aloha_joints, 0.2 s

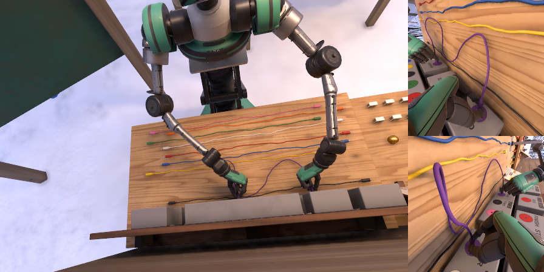R joints 54 16 -60 68 48 -36 -73, 655 9 49, 78 -8 -62, -5 98 -19, 3, tips 15 33 124, 16 57 126, 6 45 64, -10 43 57, -21 41 51. L joints 55 43 -52 63 85 -50 -118, 659 309 48, 72 18 -68, 13 92 38, 4, tips 16 -31 125, 17 -56 127, 6 -45 63, -10 -43 56, -22 -41 52. Torso joints 290. Base. Camera 750 26 1021, -37 -14 -92, 8 98 -18
[0.952, 0.754, -0.913, 1.093, 1.485, -0.868, -2.066, 0.04, 0.016, -0.031, 0.125, 0.017, -0.056, 0.127, 0.006, -0.045, 0.063, -0.010, -0.043, 0.056, -0.022, -0.041, 0.052, 0.936, 0.278, -1.050, 1.181, 0.834, -0.622, -1.273, 0.03, 0.015, 0.033, 0.124, 0.016, 0.057, 0.126, 0.006, 0.045, 0.064, -0.010, 0.043, 0.057, -0.021, 0.041, 0.051, 0.290, 0.000, 0.000, 0.000]

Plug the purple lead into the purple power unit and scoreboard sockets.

[0.964, 0.734, -0.909, 1.057, 1.496, -0.880, -2.093, 0.00, 0.018, -0.042, 0.122, 0.018, -0.046, 0.123, 0.006, -0.045, 0.063, -0.010, -0.043, 0.056, -0.022, -0.041, 0.052, 0.936, 0.278, -1.050, 1.178, 0.835, -0.621, -1.274, 0.00, 0.017, 0.042, 0.121, 0.018, 0.048, 0.123, 0.006, 0.045, 0.064, -0.010, 0.043, 0.057, -0.021, 0.041, 0.052, 0.290, 0.000, 0.000, 0.000]
